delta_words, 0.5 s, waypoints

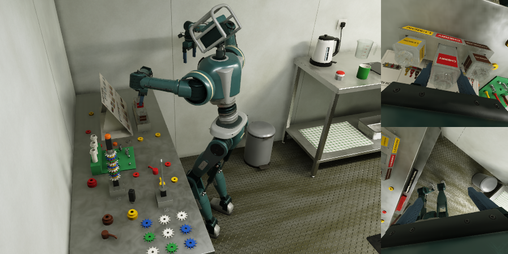R -7 805 2019, 0 100 0, 49 0 87, 110. L -330 1018 1814, -26 96 -6, 27 1 -96, 56. Base. Camera 1157, 0 56 83, 100 0 0

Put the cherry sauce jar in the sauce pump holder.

R right 0 L left 1 down 37 tipaway 0 close 8
